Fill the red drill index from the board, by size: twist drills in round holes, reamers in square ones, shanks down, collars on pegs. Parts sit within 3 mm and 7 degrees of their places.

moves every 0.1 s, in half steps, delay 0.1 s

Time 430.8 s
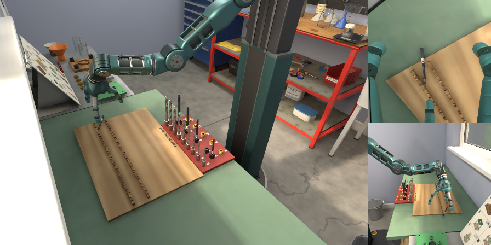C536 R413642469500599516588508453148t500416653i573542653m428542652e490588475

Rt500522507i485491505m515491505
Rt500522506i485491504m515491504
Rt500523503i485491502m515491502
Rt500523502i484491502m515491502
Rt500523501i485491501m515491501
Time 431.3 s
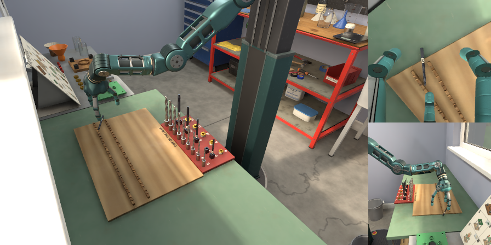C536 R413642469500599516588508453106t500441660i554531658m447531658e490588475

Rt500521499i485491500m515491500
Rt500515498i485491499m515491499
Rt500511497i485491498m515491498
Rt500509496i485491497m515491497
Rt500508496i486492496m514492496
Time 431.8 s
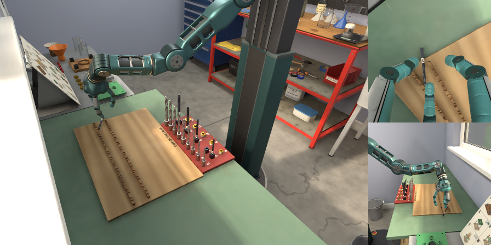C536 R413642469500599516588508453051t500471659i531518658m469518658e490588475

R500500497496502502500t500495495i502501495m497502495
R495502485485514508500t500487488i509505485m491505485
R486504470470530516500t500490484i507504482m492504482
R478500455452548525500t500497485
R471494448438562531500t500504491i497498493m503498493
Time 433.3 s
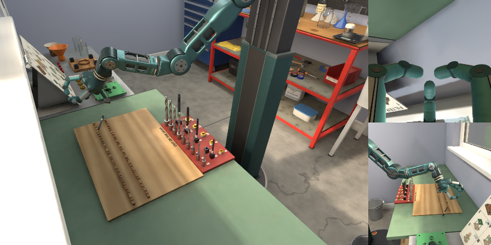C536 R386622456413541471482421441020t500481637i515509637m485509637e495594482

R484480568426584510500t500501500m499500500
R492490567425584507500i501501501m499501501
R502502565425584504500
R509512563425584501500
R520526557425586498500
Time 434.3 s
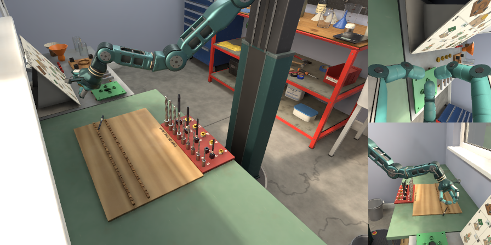C536 R390627486441562552516446582018t500483637i515508637m485509637e490591485

R537538469426582481500
R534530458428582480500
R528520450430576480500
R520510446438568480500
R514504454453552484500
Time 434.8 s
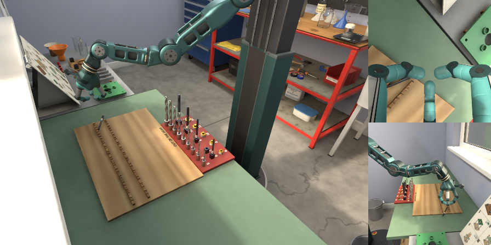C536 R400637476487596525572492569018t500483637i515508637m485509637e485586487

R506498466465536488500
R503498481481520494500
hold
R501500498
hold
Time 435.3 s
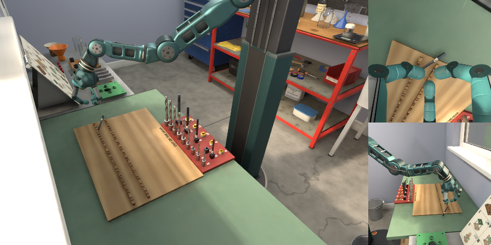C536 R402637468500600500589500546018t500483637i515508637m485509637e483583487

hold
R500510500e499506502
R500526500e499522502
R500540500e499536502
R500542500e499542502
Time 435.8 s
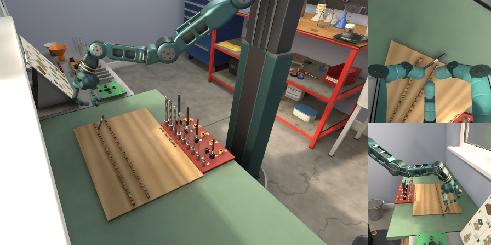C536 R403640468500600500589500546018t500483637i515508637m485509637e483585487

R500532500e499538502
R500516500e499522502
hold
hold
hold
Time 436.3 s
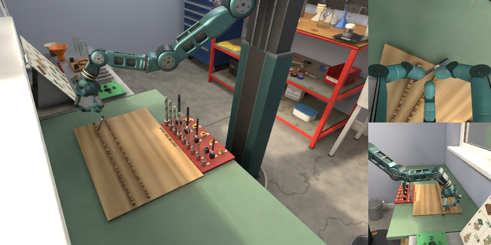C536 R402646468500600500589500546018t500483637i515508637m485509637e483593487

hold
R508490509501478496500
R516478519502456491500
R517464526501436496500
R516460524498428499500
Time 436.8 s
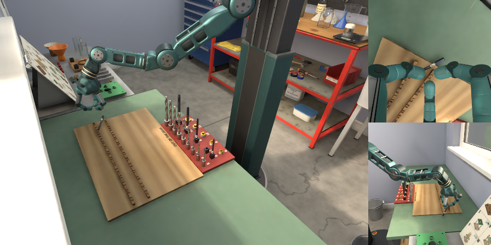C536 R404644470502600501580497559018t500483637i515508637m485509637e482591489

R511464518496436502500
R506472511495452503500
R503484505496474502500
hold
hold
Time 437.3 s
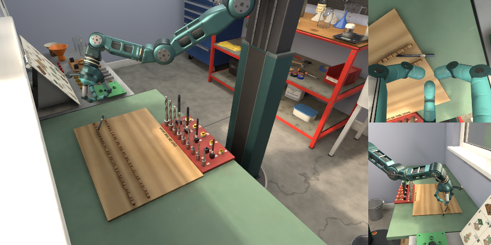C536 R407636474500600500543500590018t500483637i515508637m485509637e480588495

R498502499500500500500
hold
R501500498
hold
hold
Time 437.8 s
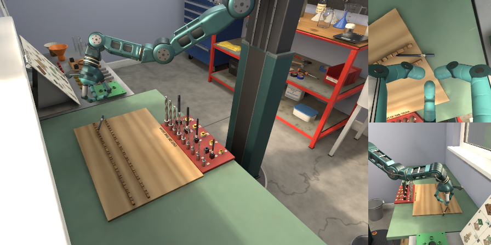C536 R407636474500600499543501590018t500483637i515508637m485509637e479588495

hold
R500510500e500510500
R500528500e500526500
R500542500e500538500
R500544500e500542500
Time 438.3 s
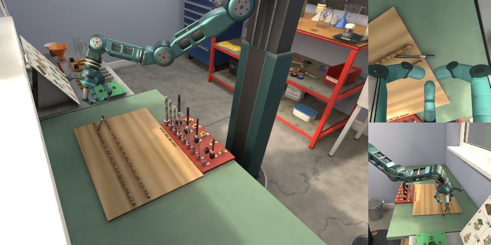C536 R407640474500600499543500590018t500483637i515508637m485509637e479591495

R500534500e498540499
R500518500e498524499
hold
hold
hold
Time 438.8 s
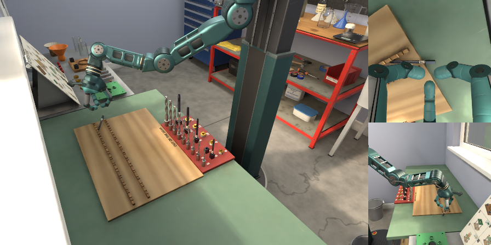C536 R407646474500600499543500590018t500483637i515508637m485509637e479598494

hold
R501524498
R503548497
R503554497503500500500
R501546498
R501538498
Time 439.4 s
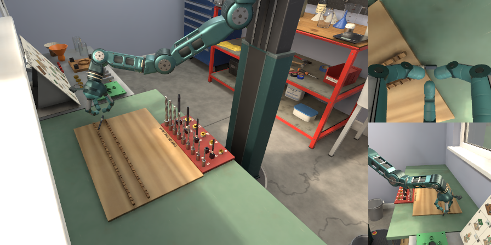C536 R407654474500600500543500590018t500483637i515508637m485509637e480599494

R500530500
R500520500
R499514502
hold
hold
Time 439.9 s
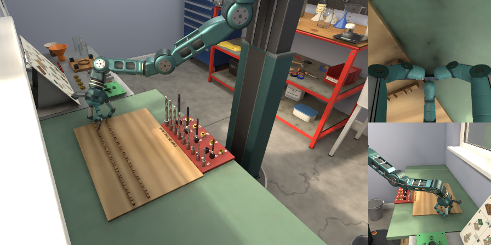C536 R407661473500600501543499590018t500483637i515508637m485509637e480599494

hold
Rt500505500i495497500m504497500
hold
Rt500505500m505497500
Rt500505500i495497499m500500499
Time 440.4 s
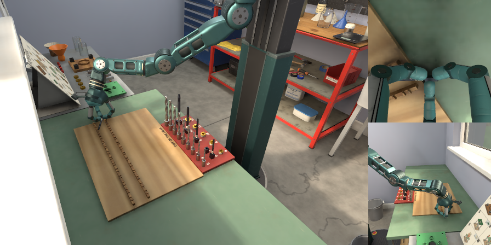C536 R407661474500600501543499590011t500487637i512507637m488507637e480599494

Rt500499500i495497499m500500499
Rt500499500i494497499
Ri495497499
Rt500504498i496498497m505497497
Rt500510494i490494490m512493491
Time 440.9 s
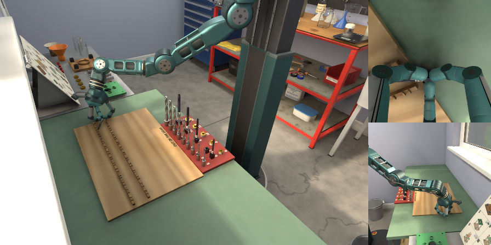C536 R407661474500600501543499590008t500488637i507504637m486508637e480599494

Rt500514490i485491484m518489485
Rt500512491i483490483m520489483
Rt500510492i484491484
hold
hold
R500494500
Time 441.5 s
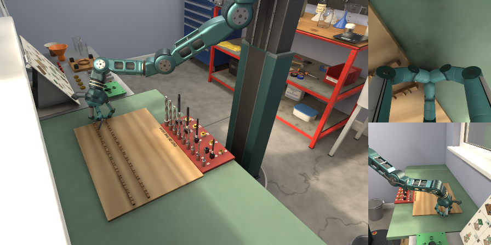C536 R407661474500600501543499590004t500493634i506504635m486508637e480599494

R500486500
R501480498
R500476500
R500474500
R500476500
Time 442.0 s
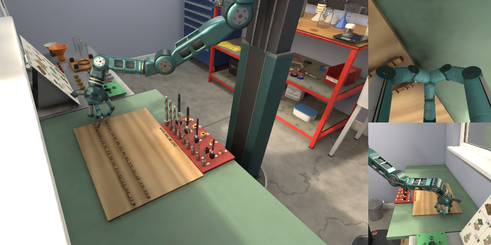C536 R407658473500600501543499590004t500493634i506504635m486508637e481600494

R500484500
hold
hold
hold
hold
R500490500e500492500
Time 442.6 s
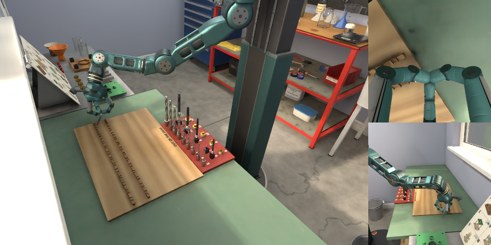C536 R407654474500600501543499590004t500493634i506504635m486508637e480600494

R500474500e500476500
R500458500e500462500
R501448498e500456500
R501448498e500456500
R500454500e500456500
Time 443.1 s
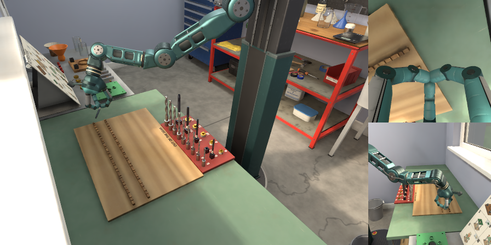C536 R407645473500600501543499590004t500493634i506504635m486508637e480593494

R500460500e500458500
R500460500e500458500
R500466500e502458501
R500482500e502470501
hold
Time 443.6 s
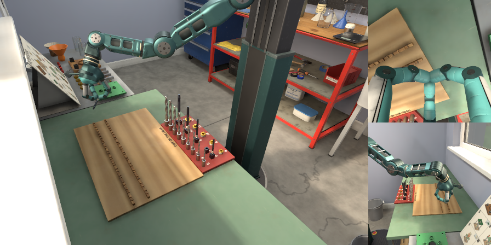C536 R407634473500600501543499590004t500493634i506504635m486508637e480581494

hold
hold
hold
R511502475500496500500
R523510446500492500500
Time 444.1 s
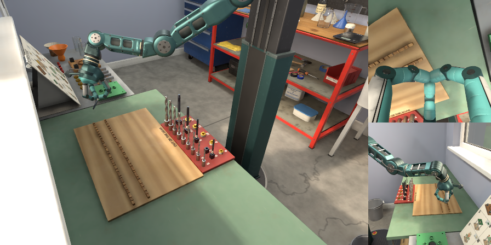C536 R407635473500600501543499590004t500493634i506504635m486508637e480580494

R538518416500490500500
R549522397500488500500
R561524386500484500500
R570526386500484500500
R580526389500484500500
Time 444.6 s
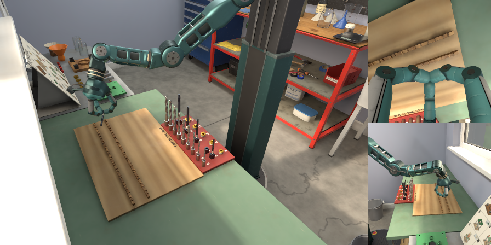C536 R420640448500600501532499595004t500493634i506504635m486508637e487587483

R586524395500484500500
R593524398500484500500
R598524402498484499500
R603524412498484499500
R609522420498482499500
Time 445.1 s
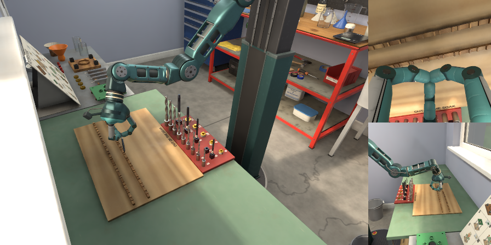C536 R444647421500600501518499598004t500493634i506504635m486508637e502596472

R614522426498482499500
R617522432498484499500
R612522444497484500500
R602520456497486500500
R579520470498488499500
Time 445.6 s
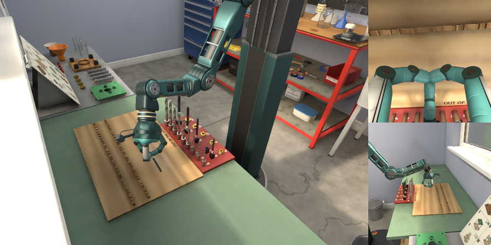C536 R474653403499600500502500600004t500493634i506504635m486508637e519604468

R555518482498492499500
R528510492
hold
R500500500
hold
R500502500
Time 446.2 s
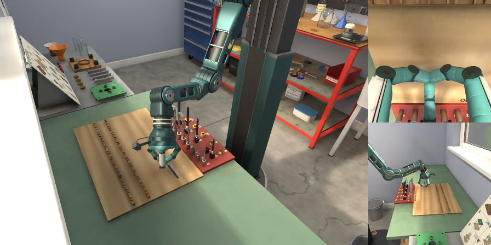C536 R484656400500600499498501600004t500493634i506504635m486508637e525607468

R498514499
R498524499501500498500
R498524499
R500518500
R500510500
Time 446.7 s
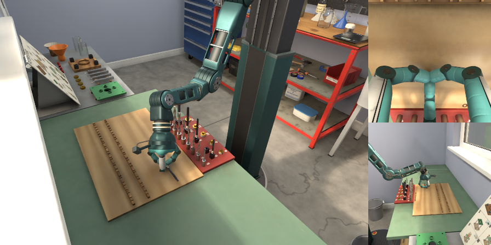C536 R484660400501600500497500600004t500493634i506504635m486508637e525607468

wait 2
Ri485491485
Rt500505495i490494490m515491488
Rt500497499i500500497m507496495
Rt500491502i508504501m500500499
Rt500491502i509505501m499500499
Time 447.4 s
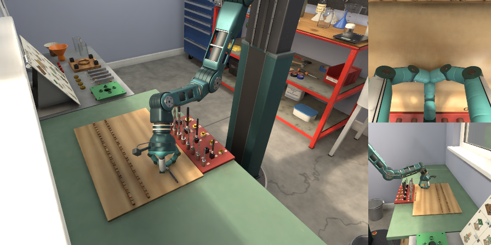C536 R484661400501600500498500600004t500493634i506504635m486508637e525607468

Rt500492503i509505502
Rt500497501i504503501
hold
Ri499500500
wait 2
R501476498502494501500
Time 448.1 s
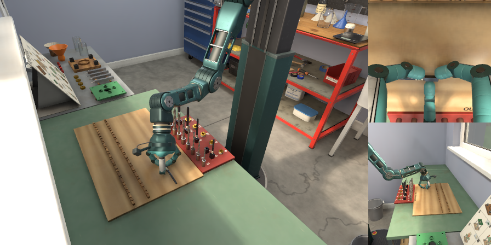C536 R484661400501600500498500600018t500483636i515509636m485508636e525607468

R504450493503486500500
R509440484507462501500
R518444476511436502500
R523456467509418502500
R527472463504414498500
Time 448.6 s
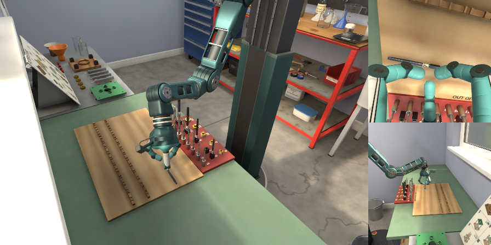C536 R486650397499600504471495596018t500483636i515509636m485508636e522603462

R530482462498418496500
R530486465494426495500
R526496473492444493500
R520506480495462493500
R509506489498482496500
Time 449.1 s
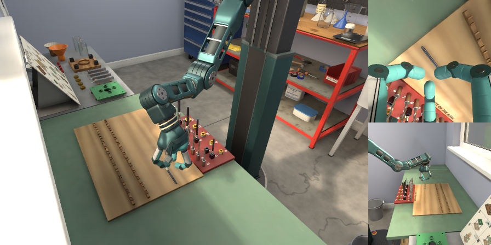C536 R493645388498600501416498555018t500483636i515509636m485508636e517593450

R501502496498494499500
hold
hold
R502500501
hold
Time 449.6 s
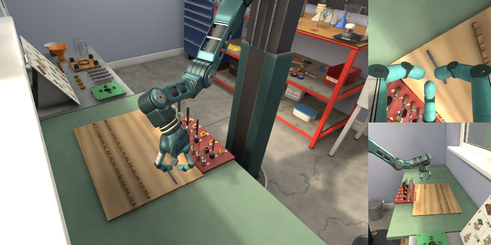C536 R495646386500600500412500547018t500483636i515509636m485508636e516592449

R500514500500502500500
R498536499500506500500
R498550499500508500500
R498550499
R498542499
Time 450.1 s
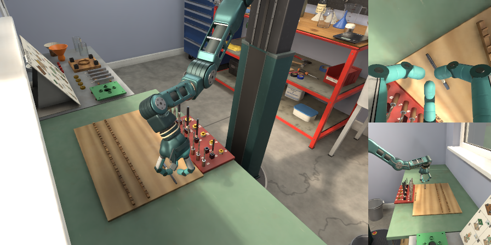C536 R495652386500600500414500551018t500483636i515509636m485508636e517592449

R500532500
R500526500
R500518500
R500510500
hold
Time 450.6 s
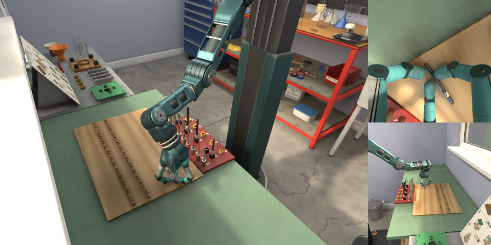C536 R495661386500600500414500551018t500483636i515509636m485508636e516591448

hold
hold
R500502500
R500504500
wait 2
Rt500502500i498499500m502499500
Rt500504500i496498500m504498500
Rt500504500
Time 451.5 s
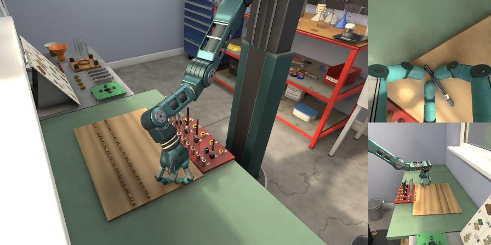C536 R495662386500600500414500551017t500483636i515508636m486508636e516591448

Rt500504501i496498501m504498501
Rt500504501i499499501m504498501
Rt500504500i501500500m504498500
Rt500505500m505497500
R500504500t500505500m505497500
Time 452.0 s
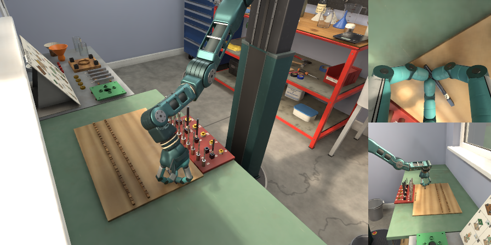C536 R495661386500600500414500551008t500489637i512507637m490505637e516591448

Rt500505500
Rt500502498i495497497m504498497
Rt500502497m504498496
Rt500504497i493496497m505497496
hold
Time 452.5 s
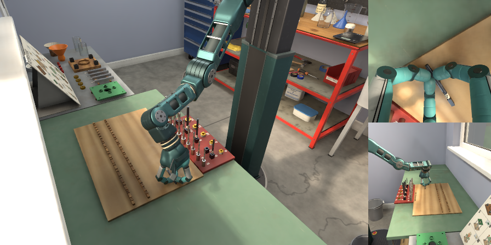C536 R495661386500600500414500551004t500492636i513507636m493504636e516591448

Rt500504498
hold
R500500500
R497474495499498504500
R492446488495490512500
R484430476487472534500
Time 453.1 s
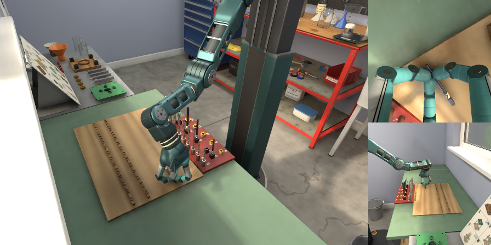C536 R494658385498600499413499550004t500493637i513507637m493504637e516591448

R479430466480452554500
R478438458478438568500
R481450455478434574500
R491456455481430577500
R503454457487428576500
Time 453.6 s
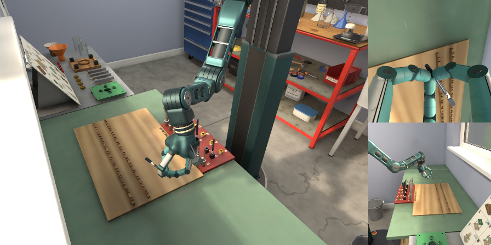C536 R488641374454583468412454509004t500493637i513507637m493504637e526598451

R517450462494428577500
R527450465499426578500
R540452472506426576500
R550454479510428577500
R556458490516430580500
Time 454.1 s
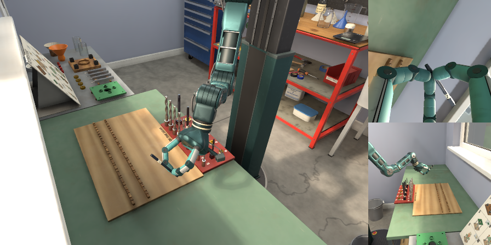C536 R494627363445544429472410467004t500493637i513507637m493504637e538606458

R561464500521434579500
R563468510527438579500
R564474518532440583500
R560482525536444584500
R555488534539450584500
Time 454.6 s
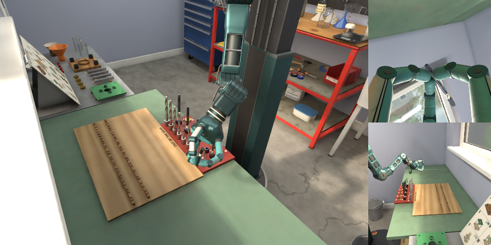C536 R511618365468530410560433456004t500493637i513507637m493504637e547612469

R547490543542456586500
R539490550545460586500
R531490556548464589500
R521488561549470590500
R512482566549476590500
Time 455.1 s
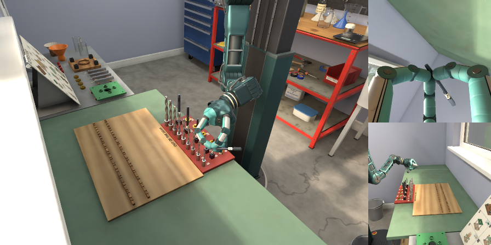C536 R522615378473545415596515477004t500493637i513507637m493504637e552616483

R505474568549480590500
R501466569549486593500
R497456571548492594500
R495446573545500595500
R497438574542504595500
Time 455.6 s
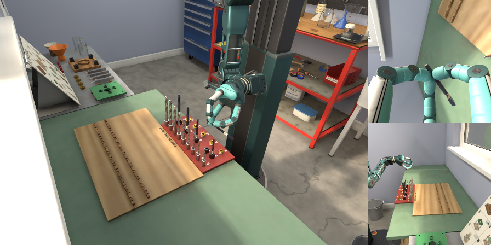C536 R522606397442545432551585513004t500493637i513507637m493504637e551617498

R503432576541508596500
R507440572535512594500
R510490556527514576500
R510548535518512553500
R507598514509506526500
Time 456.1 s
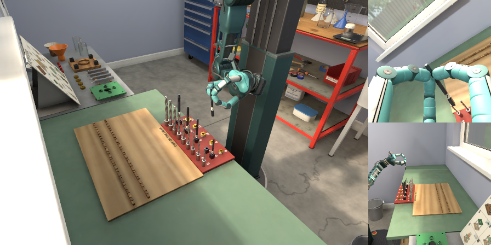C536 R523595415415506448481589542004t500493637i513507637m493504637e546616513

R502624501
R500624500
R500612503498500499500
R500588506
R500562506500498500500
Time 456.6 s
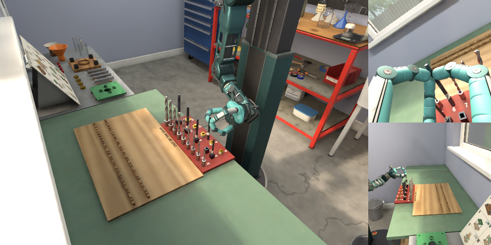C536 R524625416414500449474587543004t500493637i512507637m493504637e546616512

R499534504
hold
hold
hold
R501506498499504502500
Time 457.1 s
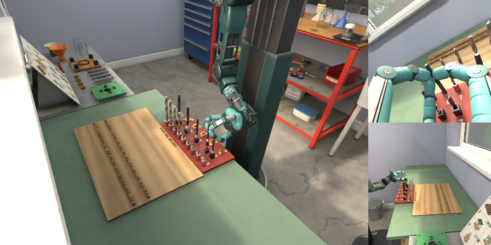C536 R524631417414500448474587543004t500493637i512507637m493504637e547617509

R501510498497506503500
R501510498497504503500
R500510500
R500510500
R499510502
